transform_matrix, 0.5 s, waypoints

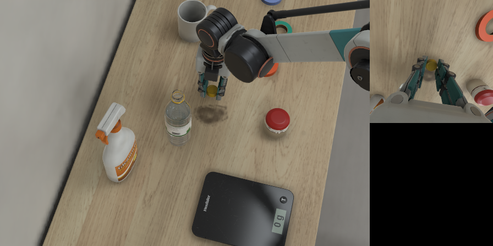R 648 -349 50, 0 0 -100, -100 -4 0, 29. Camera 505 456 1417, 12 -45 -89, -97 -26 0
matrix: 0.044 -0.999 0.003 0.648 -0.999 -0.044 0.004 -0.349 -0.004 -0.003 -1.000 0.050; gripper: 0.029

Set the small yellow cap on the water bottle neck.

matrix: 0.585 -0.811 0.000 0.664 -0.811 -0.585 -0.002 -0.304 0.002 0.001 -1.000 0.240; gripper: 0.000
